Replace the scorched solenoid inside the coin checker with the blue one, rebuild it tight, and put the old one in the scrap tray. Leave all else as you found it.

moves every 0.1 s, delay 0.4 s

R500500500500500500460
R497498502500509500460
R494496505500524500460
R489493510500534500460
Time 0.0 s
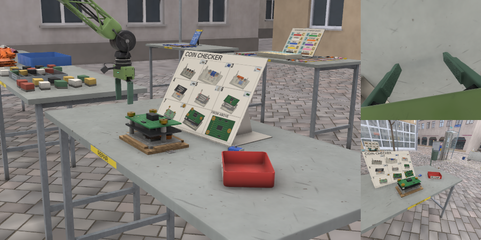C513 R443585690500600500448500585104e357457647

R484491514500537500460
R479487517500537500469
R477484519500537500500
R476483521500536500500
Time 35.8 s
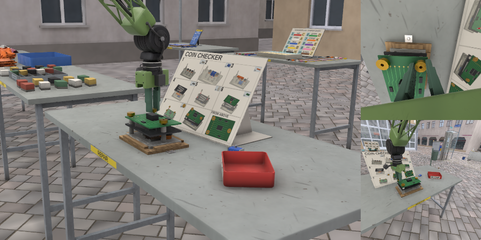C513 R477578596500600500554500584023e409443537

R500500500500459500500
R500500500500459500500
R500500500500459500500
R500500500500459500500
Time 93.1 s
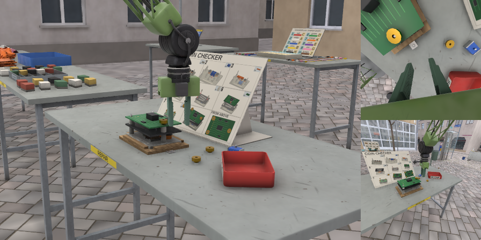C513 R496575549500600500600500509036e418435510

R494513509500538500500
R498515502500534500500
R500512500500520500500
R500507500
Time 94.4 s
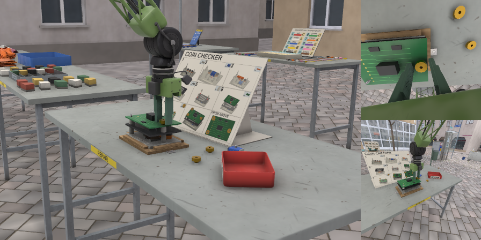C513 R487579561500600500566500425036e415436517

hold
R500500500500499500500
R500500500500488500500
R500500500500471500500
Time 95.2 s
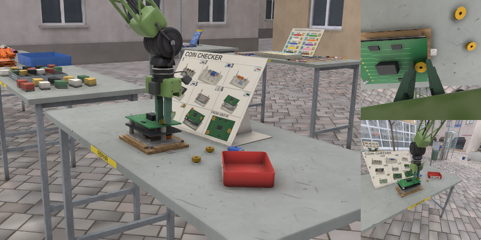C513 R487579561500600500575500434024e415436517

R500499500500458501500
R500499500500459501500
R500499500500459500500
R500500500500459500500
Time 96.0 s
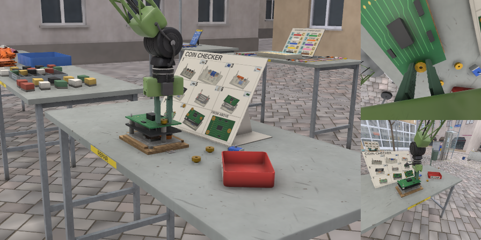C513 R487579561500600500588500547023e415436517

R500499499500458500500
R500499499500459500500
R500499500500459500500
R500500500500459500500
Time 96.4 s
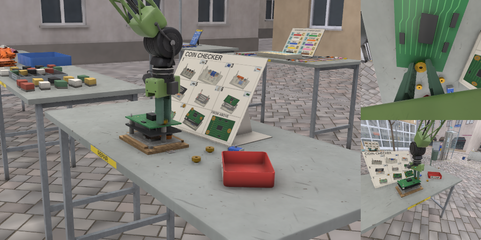C513 R487579561500600500545500589023e415436517

R500500500500459500500
R500499500500459500500
R500499500500458500500
R500499500500458500500
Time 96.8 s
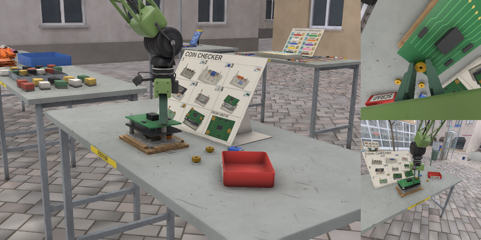C513 R487579561500600500486500599023e415436517

R500499500500459500500
R500499500500459500500
R500499500500459500500
R500499500500459500500
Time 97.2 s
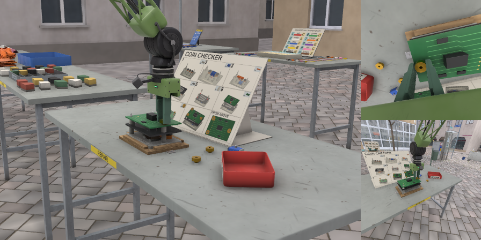C513 R487579561500600500432500573023e415436517

R500499500500459500500
R499499500500459500500
R499499500500459500500
R500499500500458500500
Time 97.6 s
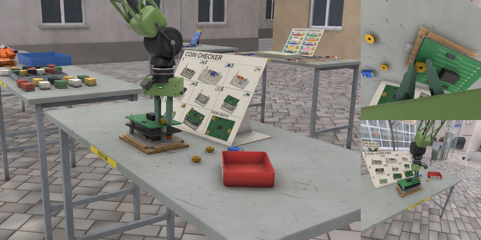C513 R487579561500600500402500521023e415436517

R500500501500458500500
R500500500500459500500
R500500500500459500500
R500499500500459500500
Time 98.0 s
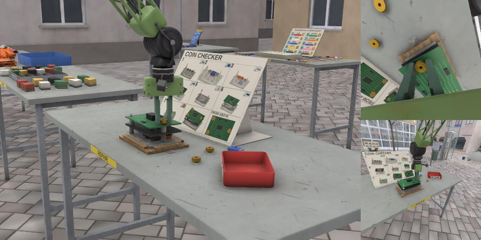C513 R487578561500600500408500462023e415436517

R500499500500459500500
R500499500500459500500
R500499500500458500500
R500499500500458500500
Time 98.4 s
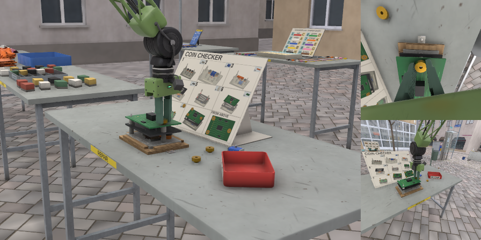C513 R487578561500600500446500416023e415436517

R500500500500459500500
R500500500500471500500
R500500500500487500500
hold
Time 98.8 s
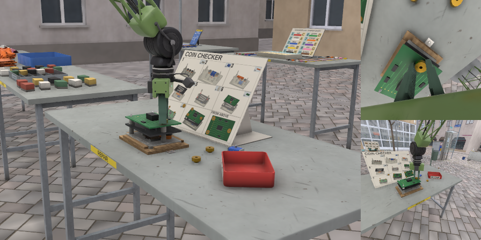C513 R487578561500600500504500400023e415436517

hold
R500500499500517500510
R500500499500534500509
R500500500500541500500
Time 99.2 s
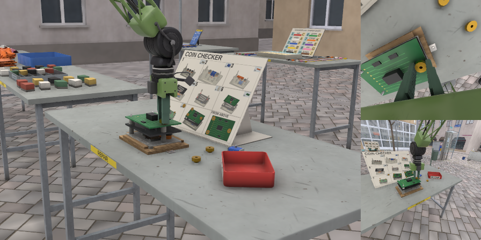C513 R487578561500600500538500407023e415436517

R500500501500542500500
R500500500500542500500
R500500500500541500500
R500500500500541500500
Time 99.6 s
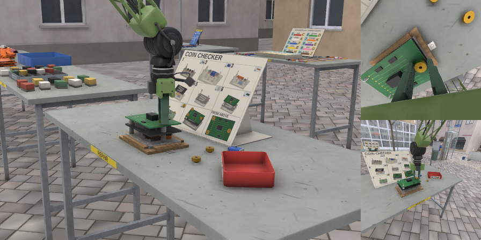C513 R487578561500600500507500400032e415436517

R500500500500541500500
R500500500500541500500
R500499500500541500500
R500500500500541500500
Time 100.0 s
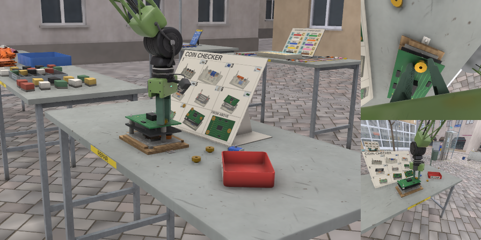C513 R487578561500600500448500414032e415436517

R500500500500541500500
R500500500500542500500
R500500500500542500500
R499500500500541500500
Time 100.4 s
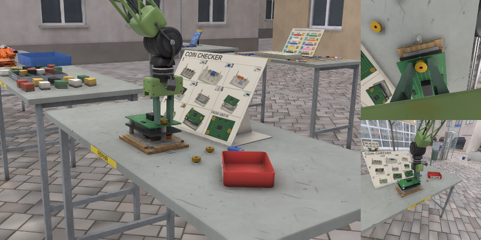C513 R487578561500600500409500459032e415436517

R500500500500541500500
R500500500500541500500
R500500500500541500500
R500500500500541500500
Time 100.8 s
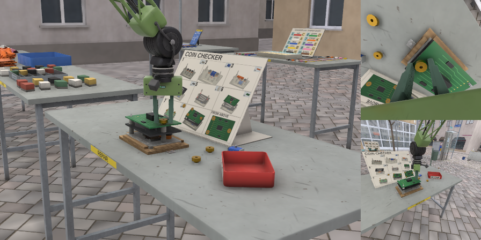C513 R487578561500600500402500519032e415436517

R500500500500541500500
R500500500500541500500
R500500500500541500500
R500500500500541500500
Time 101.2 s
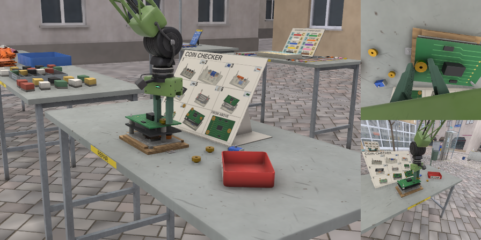C513 R487578561500600500430500572032e415436517

R500500500500541500500
R500500500500541500500
R500500500500542500500
R500500500500542500500
